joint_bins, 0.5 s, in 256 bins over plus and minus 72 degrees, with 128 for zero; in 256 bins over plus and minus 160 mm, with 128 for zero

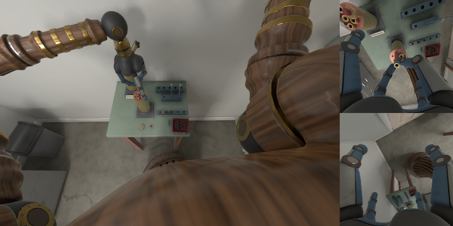R joints 30 107 85 116 72 87 -57, 108 -751 428, 0 0 -100, 0 100 0, 195, tips 0 -110 179, 109 0 179, 0 109 179, -109 0 179. L joints 25 88 -91 112 -91 90 4, 566 -21 285, -3 0 -100, 12 -99 0, 10, tips 0 15 178, 115 0 177, 0 -14 178, -115 0 177. Torso joints 467. Base. Camera 94 -26 829, 39 -16 -91, -37 -93 0

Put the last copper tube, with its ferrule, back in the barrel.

128 128 128 128 128 128 128 255 128 128 128 128 128 128 128 128 128 128 128 128 128 123 120 127 120 123 127 0 128 128 128 128 128 128 128 128 128 128 128 128 128 128 128 128
